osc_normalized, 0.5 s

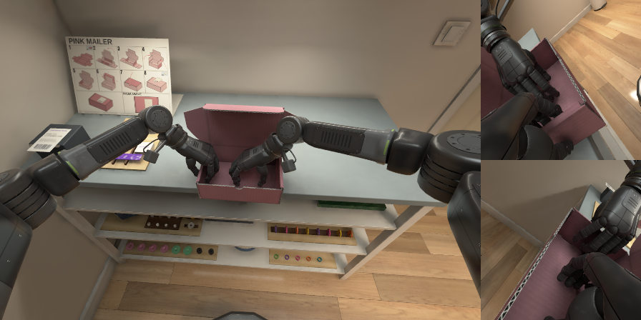R 494 -10 877, -3 0 -100, 4 100 0, 53, tips 16 16 124, 21 84 125, 4 83 124, -12 88 122, -27 89 109. L 503 132 891, 1 0 -100, 4 100 0, 3, tips 18 -37 123, 30 -55 124, 5 -56 124, -12 -58 120, -27 -59 109. Base. Head 2 45. Camera 83 4 1409, 69 2 -72, 4 -100 0

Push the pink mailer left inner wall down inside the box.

[-0.024, 0.003, 0.048, 0.000, 0.000, 0.000, -0.34, 0.000, 0.000, 0.000, 0.000, 0.000, 0.000, 0.000, 0.000, 0.000, 0.000, 0.000, 0.000, 0.000, 0.000, 0.000, -0.004, 0.005, 0.000, 0.011, -0.009, -0.007, 0.99, 0.000, -0.008, -0.004, 0.000, 0.007, -0.002, 0.000, 0.000, 0.000, 0.000, 0.010, -0.006, -0.001, 0.019, 0.000, 0.000, 0.000, 0.000, 0.000, 0.000]
